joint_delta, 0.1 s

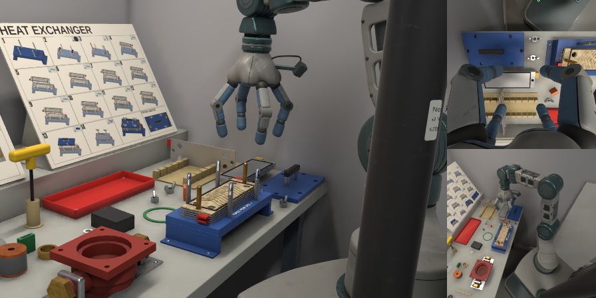R joints 43 -53 9 97 -2 74 -67, 536 -46 135, 0 1 -100, 20 98 1, 99, tips 0 -59 157, 59 0 157, 0 59 157, -60 0 157. Torso joints 526. Base. Camera -356 491 369, 85 -45 -26, -46 -89 5

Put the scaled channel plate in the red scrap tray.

R488425414605501481587499t500500500i500500500m500500500r500500500 B500500500
